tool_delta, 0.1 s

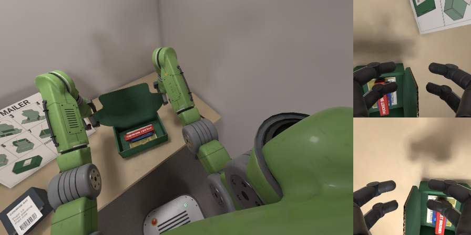R -64 537 526, -8 98 19, 40 20 -89, 46, tips 18 -31 132, 18 31 131, -18 31 131, -18 -31 131. L -395 535 378, -9 98 19, -40 -21 89, 47, tips 18 32 132, 18 -31 132, -18 -31 132, -18 31 132. Base. Camera 712, 0 81 59, 100 0 0

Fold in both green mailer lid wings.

R472500502500500500492t500505499i500494499m500494499r500506499 L472499503500500500491t500494499i500506499m500506499r500494499 B500500500
